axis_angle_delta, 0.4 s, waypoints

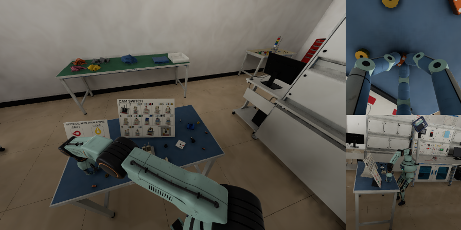R 557 392 16, 0 0 -100, 15 99 0, 7, tips 0 -13 147, 9 6 146, -9 6 147. Base. Camera 41 164 748, 61 -41 -68, -56 -83 0

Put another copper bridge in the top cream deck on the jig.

position: -0.6 -2.4 8.5; rotation: 0.07 -0.14 -0.99 1.4; gripper: 0.0; thumb: 0.0 0.4 -0.2; index: -0.2 -0.3 -0.2; middle: 0.2 -0.3 -0.2
base: 0.0 0.0 0.0
